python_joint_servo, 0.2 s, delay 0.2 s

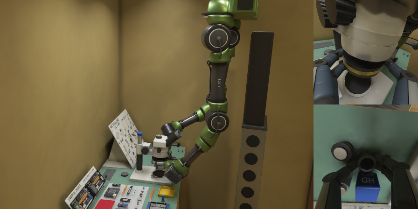R joints -32 0 66 -40 -78 -65, 387 -112 797, 0 0 -100, -35 94 0, 32, tips 0 -23 144, 12 26 146, -12 25 146. L joints 18 -10 50 83 -92 -40, 364 77 884, 77 -62 -16, -61 -79 10, 71, tips 0 46 145, 12 -53 147, -12 -32 145. Torso joints 832. Base. Camera -105 1579 1591, 31 -92 -23, -95 -32 3
right.servo_j([-0.557, -0.006, 1.145, -0.699, -1.361, -1.136])
right.gripper.move(0.032)
right.move_thumb(0.000, -0.023, 0.144)
right.move_index(0.012, 0.026, 0.146)
right.move_middle(-0.012, 0.025, 0.146)
left.servo_j([0.311, -0.180, 0.881, 1.448, -1.600, -0.694])
left.gripper.move(0.071)
left.move_thumb(0.000, 0.046, 0.145)
left.move_index(0.012, -0.053, 0.147)
left.move_middle(-0.012, -0.032, 0.145)
torso.move(0.832)
base.move(0.000, 0.000, 0.000)

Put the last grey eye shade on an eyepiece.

right.servo_j([-0.558, -0.085, 1.380, -0.656, -1.492, -1.185])
right.gripper.move(0.017)
right.move_thumb(0.000, 0.001, 0.134)
right.move_index(0.012, 0.005, 0.140)
right.move_middle(-0.012, 0.004, 0.140)
left.servo_j([0.311, -0.185, 0.890, 1.446, -1.597, -0.694])
left.gripper.move(0.057)
left.move_thumb(0.000, 0.032, 0.145)
left.move_index(0.012, -0.029, 0.146)
left.move_middle(-0.012, -0.031, 0.145)
